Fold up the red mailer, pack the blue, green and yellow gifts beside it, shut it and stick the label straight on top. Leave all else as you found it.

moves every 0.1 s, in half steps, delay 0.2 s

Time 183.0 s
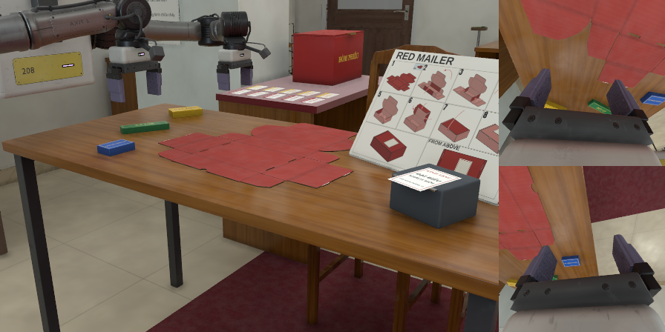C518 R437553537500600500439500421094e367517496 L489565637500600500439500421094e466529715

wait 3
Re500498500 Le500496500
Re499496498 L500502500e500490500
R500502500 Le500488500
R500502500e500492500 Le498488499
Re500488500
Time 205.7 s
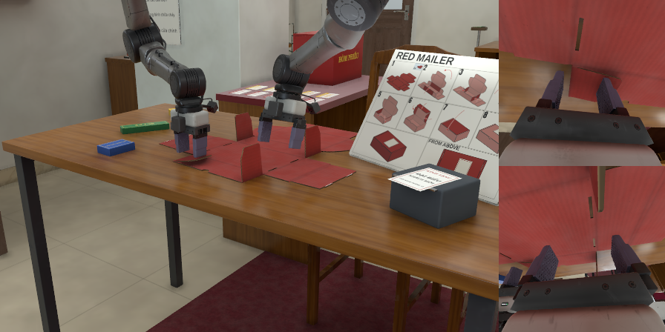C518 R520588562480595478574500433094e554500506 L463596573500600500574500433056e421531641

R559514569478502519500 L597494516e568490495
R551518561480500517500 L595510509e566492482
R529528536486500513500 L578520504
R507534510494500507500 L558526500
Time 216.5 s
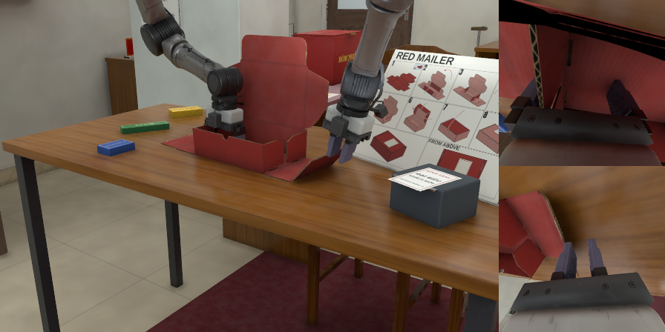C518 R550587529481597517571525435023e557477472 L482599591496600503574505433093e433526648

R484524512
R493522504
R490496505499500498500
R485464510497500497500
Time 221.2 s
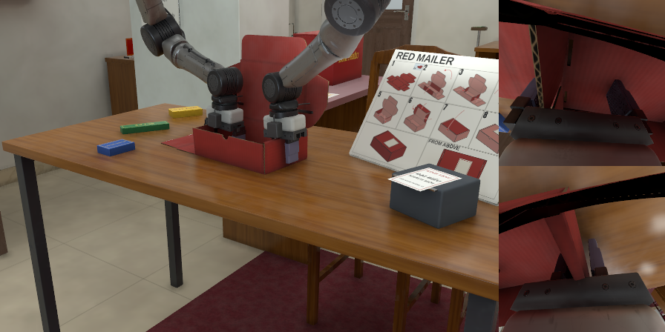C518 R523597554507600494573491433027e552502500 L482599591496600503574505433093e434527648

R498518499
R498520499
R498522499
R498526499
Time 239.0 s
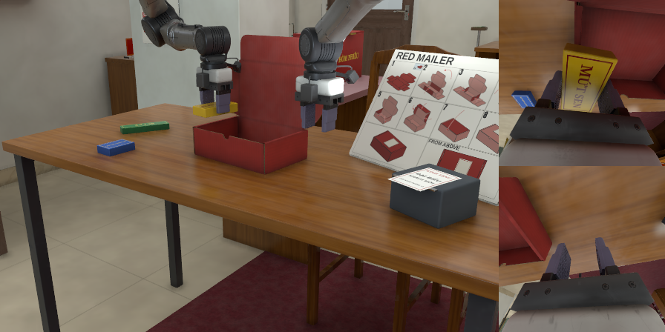C518 R539570531500600500574500433044e556474468 L479572589500600500566500425057e432520660

L589500432500492500500e571508421
L587500432500492500500e569502420
L582502434500492500500e565498421
L568512447499494498500e549496433
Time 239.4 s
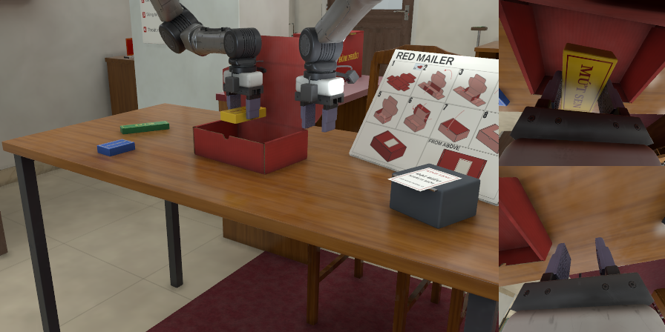C518 R539570531500600500574500433044e556474468 L498573575499600500571501429057e449524643

L549518462499496498500e531496451
L524514482e516498473
hold
L500500500500500500500
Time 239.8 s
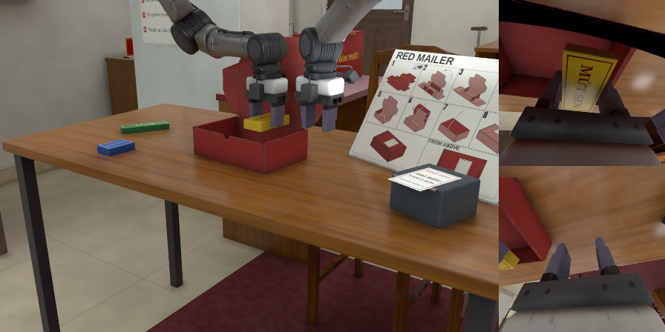C518 R539570531500600500574500433044e556474468 L511576564500600500574500432057e460523629

hold
hold
L499518502
L499538502
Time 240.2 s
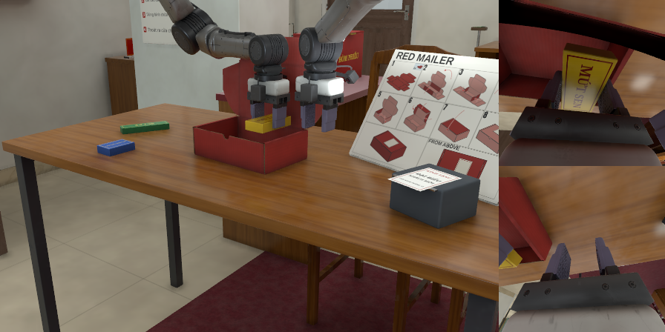C518 R539570531500600500574500433044e556474468 L512576564500600500574500433057e461523627

L500554500
L500562500
L501562502
L503554505e500502485
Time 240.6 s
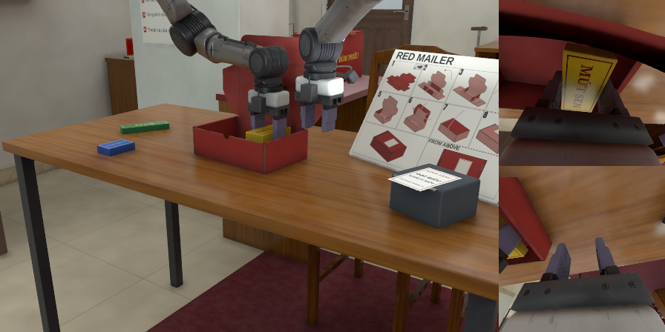C518 R539570531500600500574500433044e556474468 L512585564500600500574500433057e460524626

L503540503e503500490
L502528501
L498516499
L498510499500500500508
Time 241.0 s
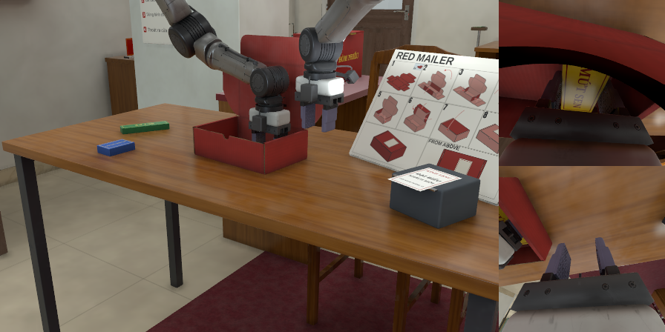C518 R539570531500600500574500433044e556474468 L512596565500600500574500433057e459525622

hold
L502502501
hold
hold
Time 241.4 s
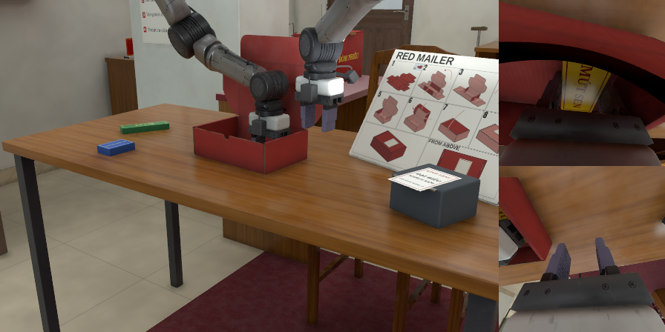C518 R539570531500600500574500433044e556474468 L512598565500600500574500432057e459525621

hold
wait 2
L500472500
L500442500
L499420502
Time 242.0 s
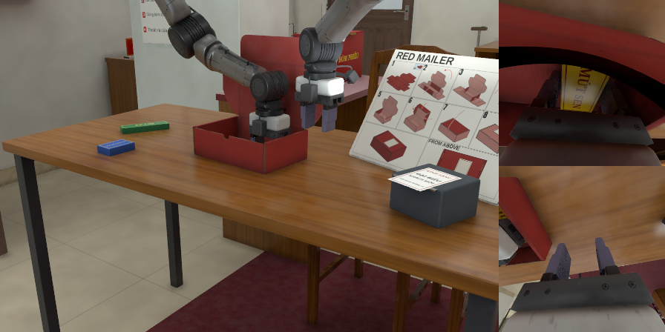C518 R539570531500600500574500433044e556474468 L512598565500600500574500433065e459525621

L497410503500498500500e507490531
L484416512500488500500e498492537
L470434523500478500500
L459464532500468500500
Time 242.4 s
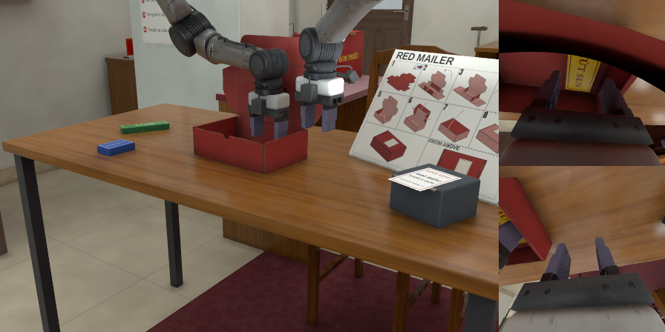C518 R539570531500600500574500433044e556474468 L512582565500600500574500433065e459524627

L452488536502464501500
L449500537501462502500
L450500535499462502500
L451500538500462500500e442512529
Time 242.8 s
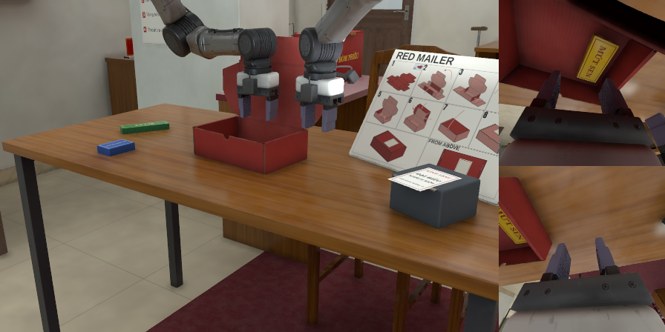C518 R539570531500600500574500433044e556474468 L504573571501600500587500450065e452526634

L451500538500462500500e442510529
L453500538500464500500e439508524
L452500536500464500500e437506521
L452500536500462500500e436504521
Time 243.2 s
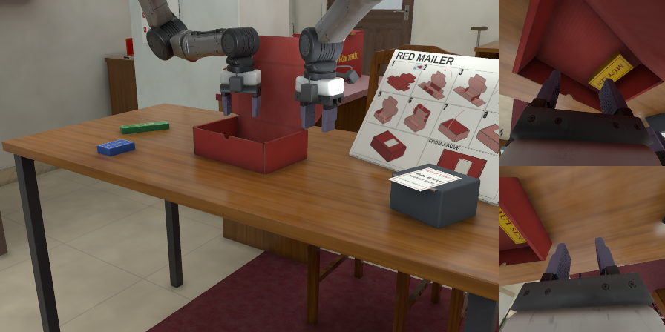C518 R539570531500600500574500433044e556474468 L494573579500600500597500477065e439529640

L451500538500462500500e436502519
L451500538502464501500
L452500536502464501500
L452500536500464500500
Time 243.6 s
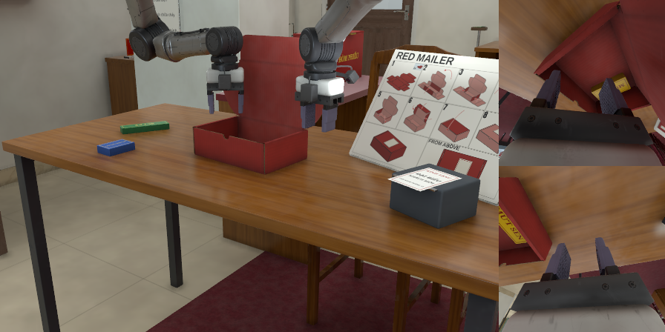C518 R539570531500600500574500433044e556474468 L483572587500600500600500505065e424530644

L451498538500462500500
L451498538500462500500e436488519
L452500536500464500500e437486517
L452500536500464500500e421488498
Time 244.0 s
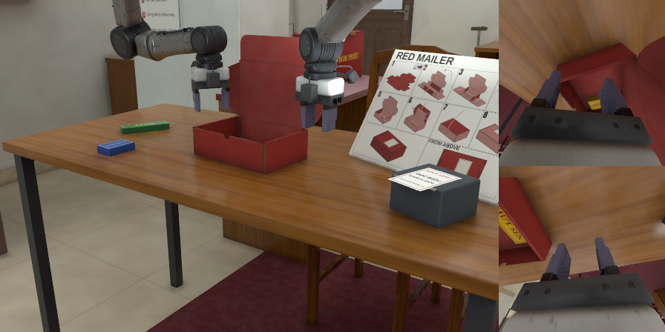C518 R539570531500600500574500433044e556474468 L472572595500600500595500532065e409529647

L452500536500462500500e409492475
L452502536500462500500e406490464
L453504538500464500500e410488459
L455506541502464501500e415484454
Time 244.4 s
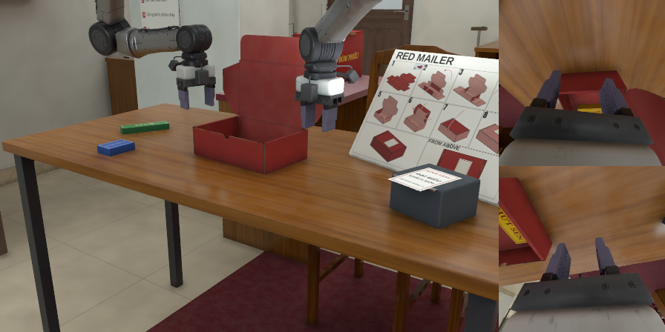C518 R539570531500600500574500433044e556474468 L462572603500600500582500557065e393526647

L455510541502464501500e422482448
L457512539500462500500e428482441
L457514539500462500500e435482437
L458514542502462501500e443482431
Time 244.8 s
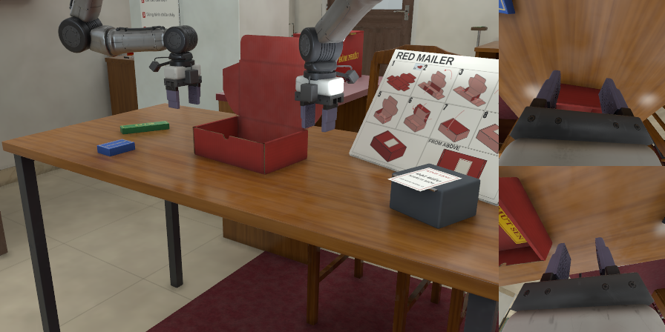C518 R539570531500600500574500433044e556474468 L452573612500600500563500578065e374523637

L458514542502464501500e451482425
L459514540500464500500e461484422
L459514540500464500500e470488416
L458512542502462501500e482490413
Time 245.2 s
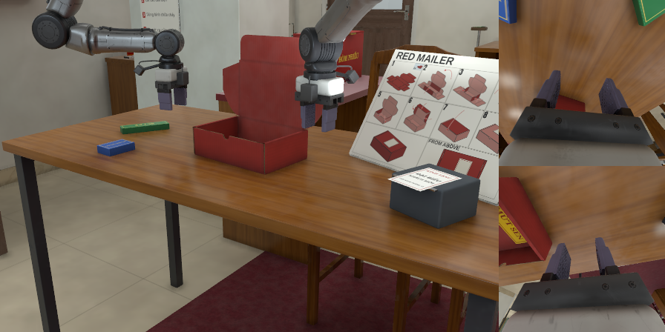C518 R539570531500600500574500433044e556474468 L443576621500600500539500592065e362519623

L459512540502462501500e492494412
L459514540501464498500e505498412
L459514540500464500500e517502415
L459512540500462500500e529506421
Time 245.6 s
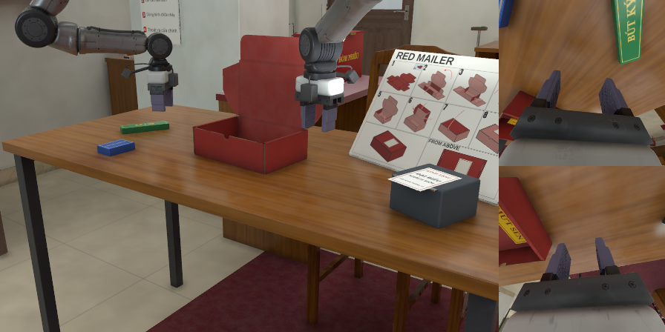C518 R539570531500600500574500433044e556474468 L433579630500600500511500599065e357516605

L461512541502462501500e540510426
L461514541502464501500e542512442
L463514539500464500500
L466512536500468500500
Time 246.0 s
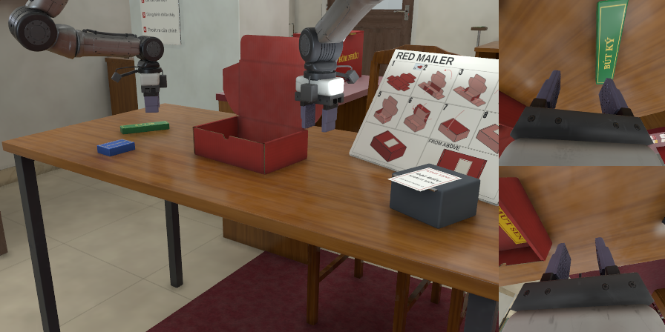C518 R539570531500600500574500433044e556474468 L424582639500600500483500599065e363517588

L473508529502476501500e520508489
L485504514500486500500e518506489
L499502504e510504495
hold
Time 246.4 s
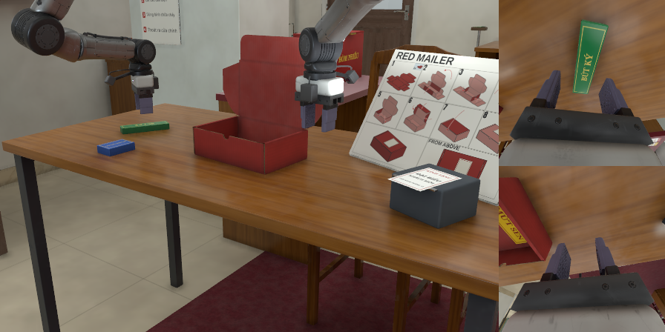C518 R539570531500600500574500433044e556474468 L416584646500600500461500592065e368519583

hold
L500528500
L499556502502502501472
L501564502
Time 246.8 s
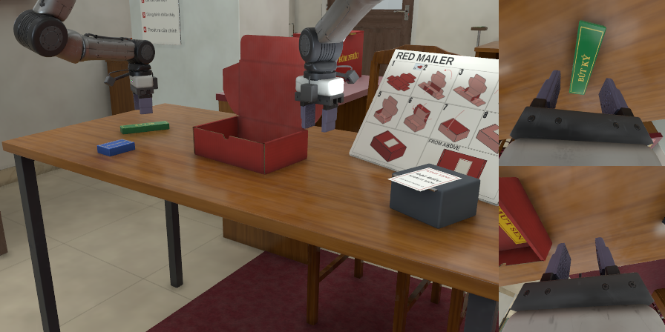C518 R539570531500600500574500433044e556474468 L416585647500600500459500591065e369520582

L501558502e511512514
L500536500e503506511
Le501502504
hold
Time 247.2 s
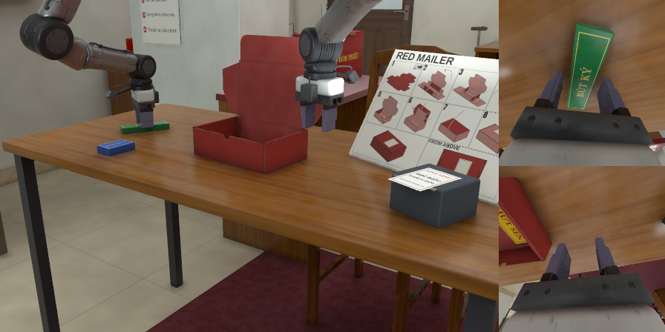C518 R539570531500600500574500433044e556474468 L416597647500600500459500591055e372522584

hold
L499464502
L500426500500502500497
L501402498e476480489
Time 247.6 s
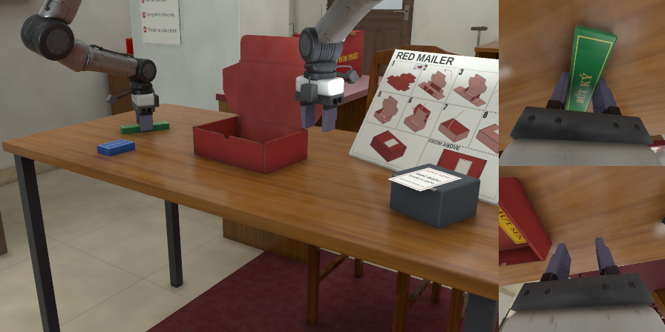C518 R539570531500600500574500433044e556474468 L416599647500600500460500591040e372522585

L507398492498506499500e473480494
L515420477498518499500e474482496
L525450464500532500500e476486497
L530476455500538500500e480488498
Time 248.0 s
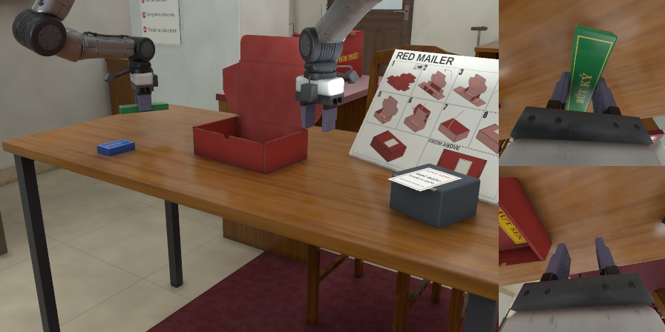C518 R539570531500600500574500433044e556474468 L416580647500600500462500592039e368519583

L533492453500538500500e485490502
L533498453500538500500e486490504
L533498453498540499500
L533498453498540499500
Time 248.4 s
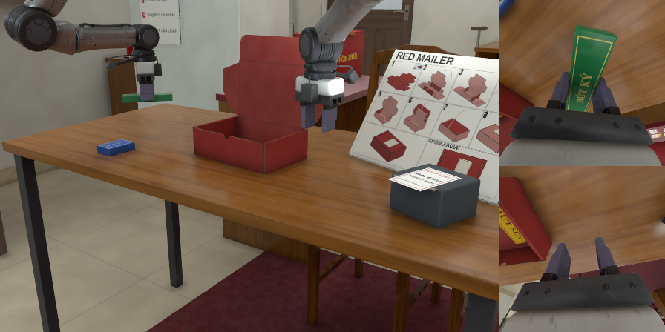C518 R539570531500600500574500433044e556474468 L421573639500600500483500599039e363516582

L530498455500538500500
L530498455500538500500
L533498453500538500500e495502515
L533498453500538500500e499506518
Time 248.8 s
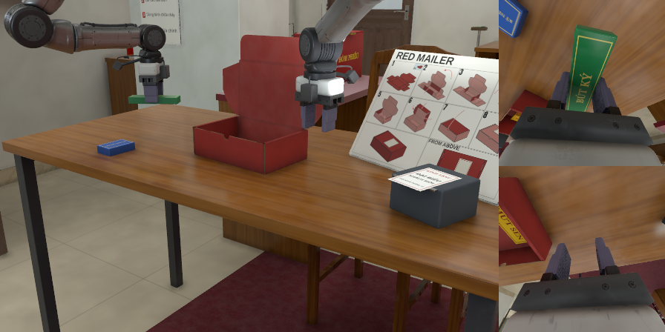C518 R539570531500600500574500433044e556474468 L429573628500600500516500599039e362515583

L532498455498538499500e503508518
L534498456498538499500e507510519
L535498458500538500500
L538500461500538500500
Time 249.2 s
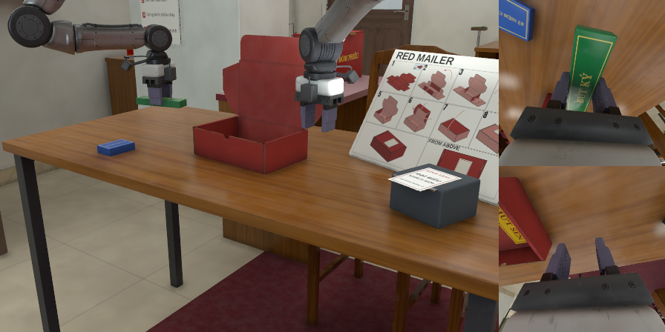C518 R539570531500600500574500433044e556474468 L436572618500600500544500590039e361516587

L542500464500538500500
L545500467500540500500
L546500470498540499500
L548500470498538499500e537528530
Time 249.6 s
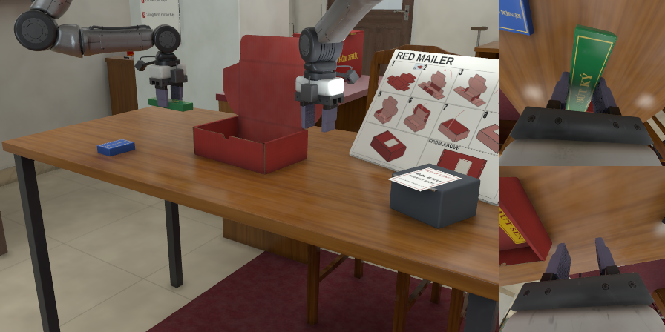C518 R539570531500600500574500433044e556474468 L444572609500600501568500574039e365519591

L548500470500538500500e542528529
L548500470500538500500e543526525
L546500470498538499500
L548500470498538499500
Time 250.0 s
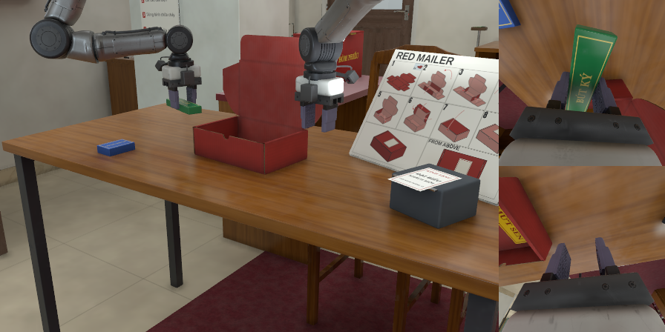C518 R539570531500600500574500433044e556474468 L455572603500600501586500551039e373525596

L548500470500538500500
L548500470500538500500
L546500470500538500500
L546502472500538500500
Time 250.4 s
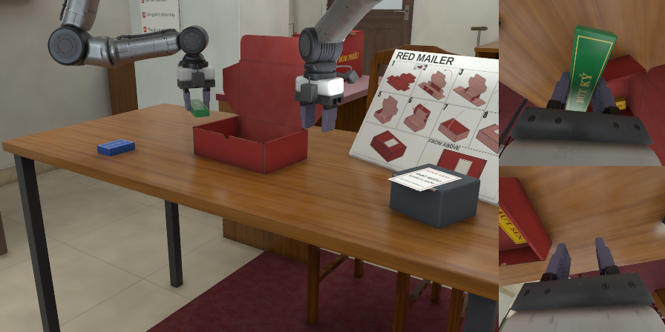C518 R539570531500600500574500433044e556474468 L464572597500600500596500527039e384530600

L548502470500538500500e556516521
L548500470498538499500
L548500470498540499500
L546500470500540500500
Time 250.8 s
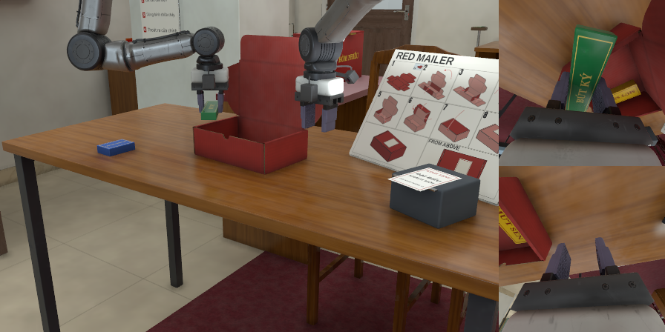C518 R539570531500600500574500433044e556474468 L475573590500600501600500495039e395534604

L546500470500538500500
L548500470500538500500
L548500472500538500500
L548500470498538499500
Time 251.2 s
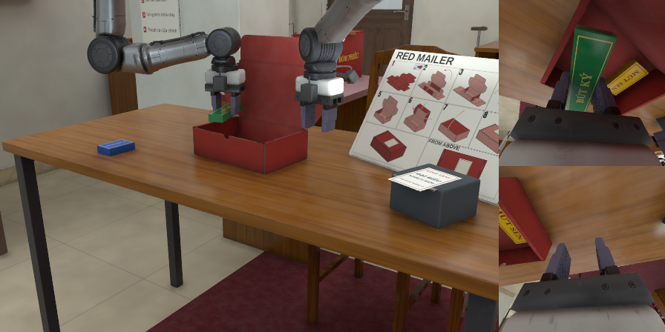C518 R539570531500600500574500433044e556474468 L486573583500600500594500466039e408536606

L546502472498536499500
L536510477500530500500
L525520485500522500500
L513516491500512500500
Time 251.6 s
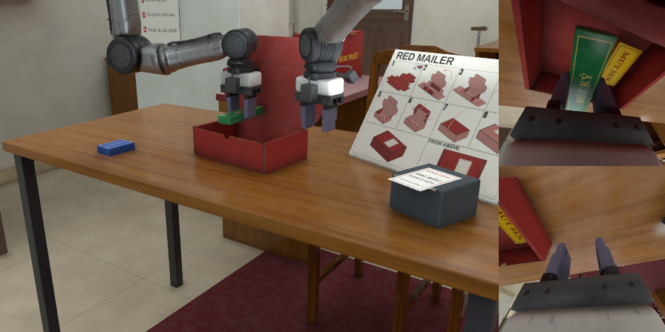C518 R539570531500600500574500433044e556474468 L496573577500600500581500441039e420536607

hold
hold
hold
hold
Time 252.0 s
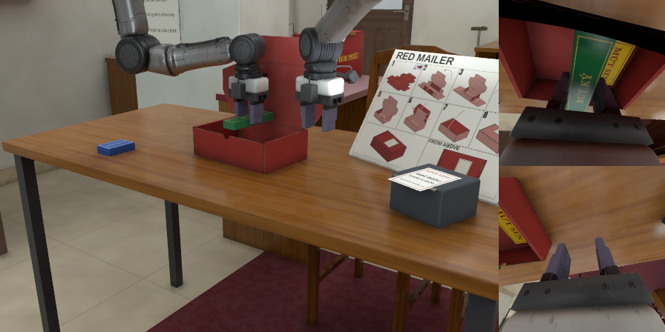C518 R539570531500600500574500433044e556474468 L500576575500600501574500433039e425536608

L501516498
L499536498e500500506
L499554498
L499564502
L501562502
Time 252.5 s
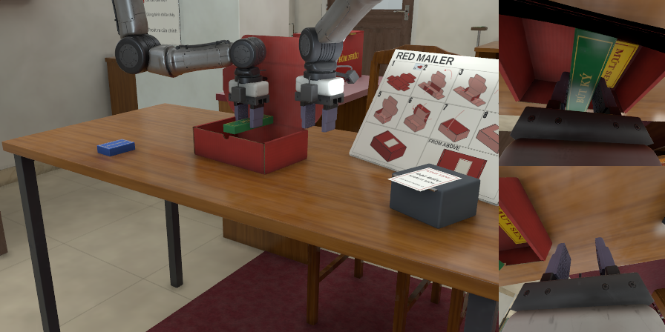C518 R539570531500600500574500433044e556474468 L500579575500600500574500433039e425536608

L503554503
L505540504
L503528503
L500516500
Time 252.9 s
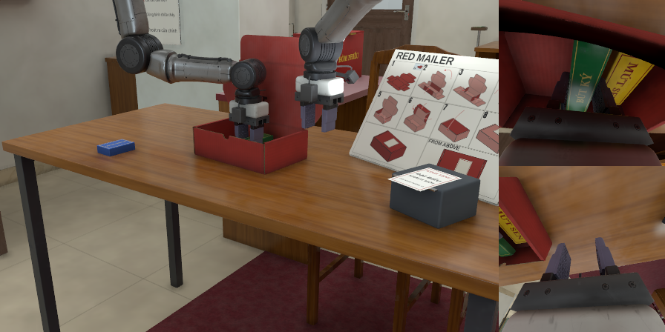C518 R539570531500600500574500433044e556474468 L499592575500600500574500433039e426536608

L498510499498500499508
hold
hold
L500500500
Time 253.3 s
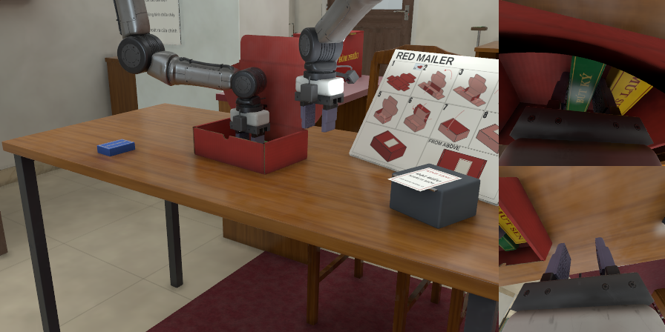C518 R539570531500600500574500433044e556474468 L500598575500600500574500433039e426536607

hold
hold
hold
hold
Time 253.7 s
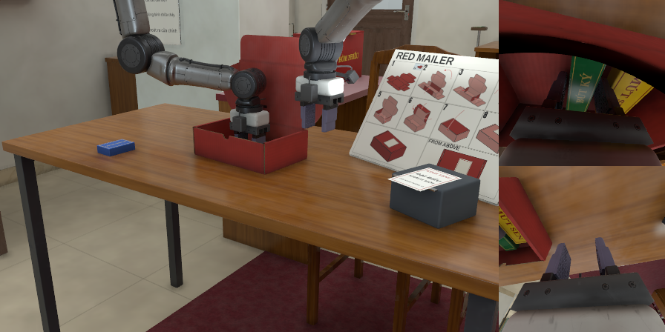C518 R539570531500600500574500433044e556474468 L500598575500600500574500433047e426536607

L500472500
L500442500
L500420500e495502509
L495412503502500501535
L471416506
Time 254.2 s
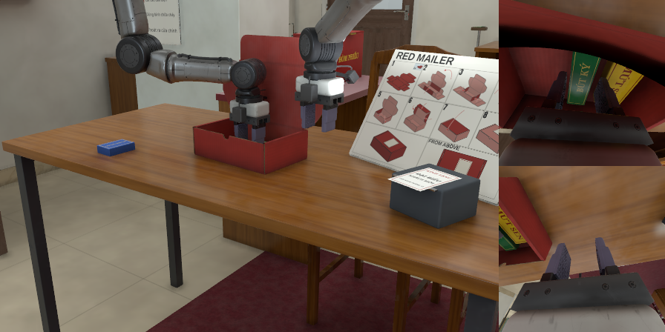C518 R539570531500600500574500433044e556474468 L500592575500600500574499433047e425536608

L441434508
L413462514
L397486518
L391498518499498502500
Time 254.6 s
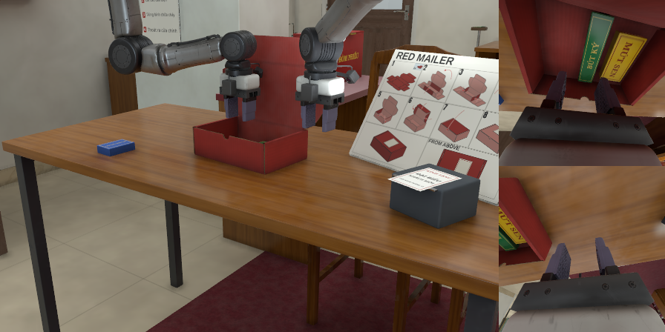C518 R539570531500600500574500433044e556474468 L494575576501600500574500433049e419536610

L391500518e399484537
L393500516e403478540
L394500519
L393500516
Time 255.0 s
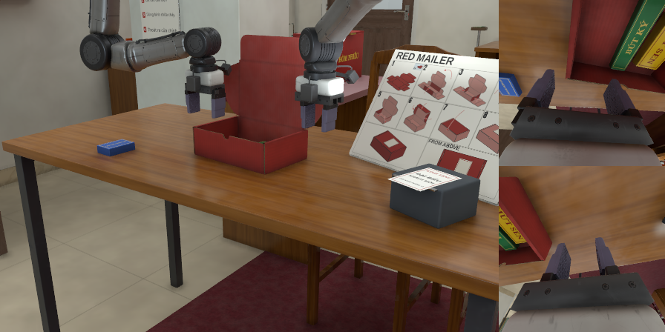C518 R539570530500600500574500433044e556474468 L468573581500600500575500434082e398535616

L392500518
L392500518500498500500
L392502518e413444547
L395512517
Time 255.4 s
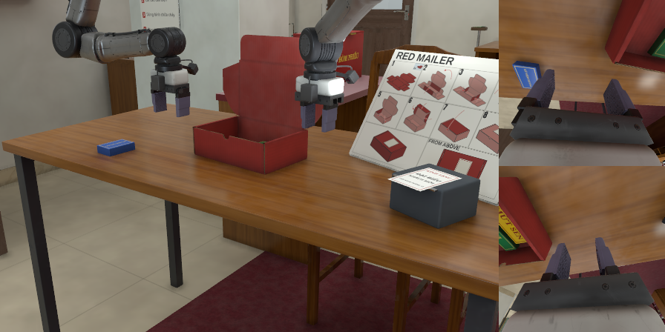C518 R539570531500600500574500433044e556474468 L445572584500600500575500434082e377527624

L397524518
L401536517
L406544516
L421542514
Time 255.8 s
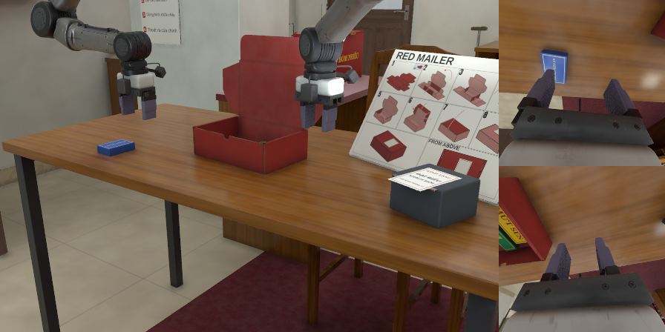C518 R539570531500600500574500433044e556474468 L423576588500600500575500434082e359514634

L436532510500498500500
L465518506
hold
L500500500
